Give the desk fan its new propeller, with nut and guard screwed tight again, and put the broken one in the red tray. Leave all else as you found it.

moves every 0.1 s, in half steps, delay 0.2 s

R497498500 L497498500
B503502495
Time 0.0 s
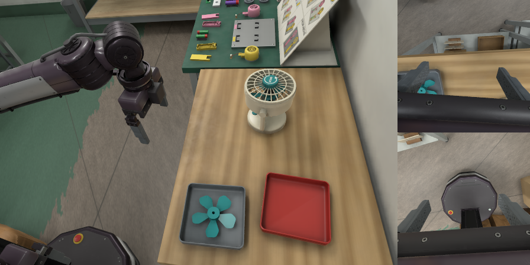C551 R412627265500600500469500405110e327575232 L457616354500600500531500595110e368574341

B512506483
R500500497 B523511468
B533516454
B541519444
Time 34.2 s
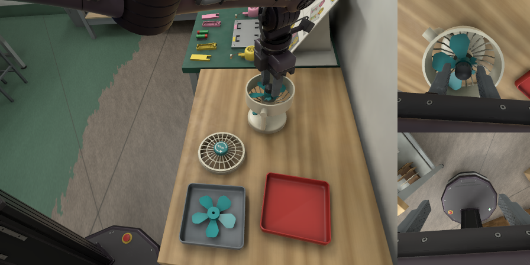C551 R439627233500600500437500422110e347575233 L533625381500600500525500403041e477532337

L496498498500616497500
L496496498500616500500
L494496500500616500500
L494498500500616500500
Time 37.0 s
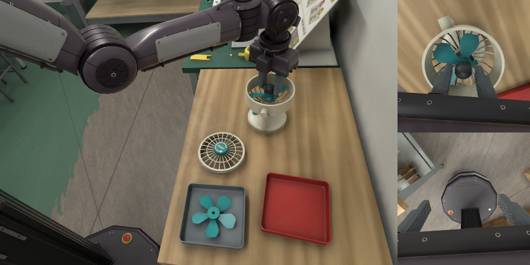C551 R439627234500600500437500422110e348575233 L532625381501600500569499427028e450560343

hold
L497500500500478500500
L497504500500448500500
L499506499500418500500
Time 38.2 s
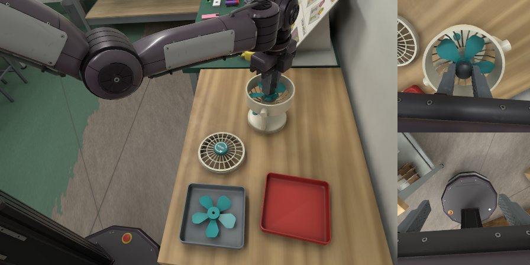C551 R439627233500600500437500422110e348575233 L532625381501600500572499570025e455559338

L493506498499384501500
L494506497499382501500
L494506497499382501500
L494506497497384500500
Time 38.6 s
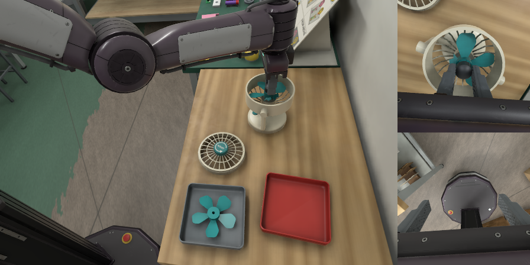C551 R439627233500600500437500422110e348575233 L533625381501600500490500600025e462554336

L494506497497384500500
L494506497497384500500
L494506497497384500500
L494506497497382500500
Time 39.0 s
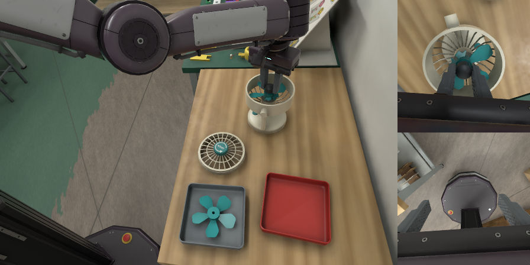C551 R438627233500600500437500422110e348575233 L532625382501600501416500555025e469546335

L496506496497382500500
L496506496497384500500
L496506496499384501500
L496506496499384501500
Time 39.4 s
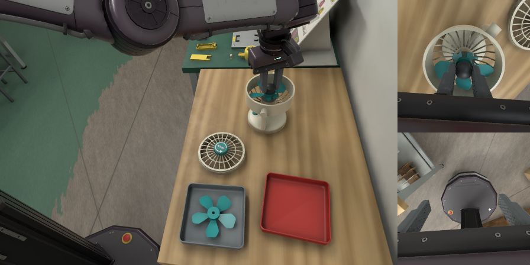C551 R438627233500600500437500422110e348575233 L532625382500600500405500469025e474540335

L496506496500384500500
L497506497500384500500
L497506497499382499500
L497504497499382499500
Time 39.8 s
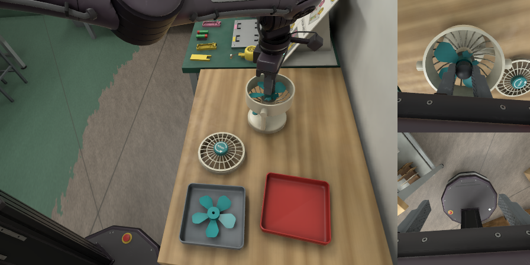C551 R438627233500600500437500422110e348575233 L532625382500600500465500406025e476535337

L497504497500384500500
L497502497500394500500
L497500497499410499500
L497500497499440499500
